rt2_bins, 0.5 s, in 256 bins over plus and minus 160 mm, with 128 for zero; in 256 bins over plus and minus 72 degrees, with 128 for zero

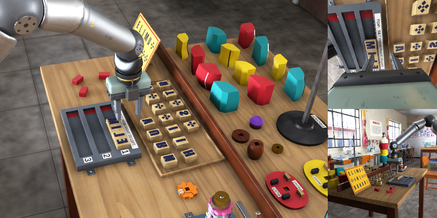R 555 143 856, 0 1 -100, 100 1 0, 47. Base. Camera 277 -789 1643, 30 73 -62, 94 -34 5

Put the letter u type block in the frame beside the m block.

0 174 94 118 128 128 130 147 128 128 128
